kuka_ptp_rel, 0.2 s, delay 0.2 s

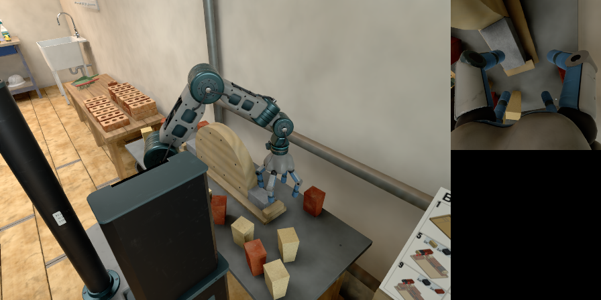R joints 60 56 31 103 8 48 36, -61 -476 120, -7 7 -99, -93 -37 4, 110, tips 0 -65 157, 65 0 158, 0 65 157, -65 0 158. Torso joints 592. Base. Camera -572 113 821, 68 -48 -56, -61 -79 -7

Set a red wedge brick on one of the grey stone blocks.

PTP_REL {A1 0.69, A2 -1.66, A3 -0.79, A4 1.36, A5 2.02, A6 -2.29, A7 -14.21}
GRIP(110.2)
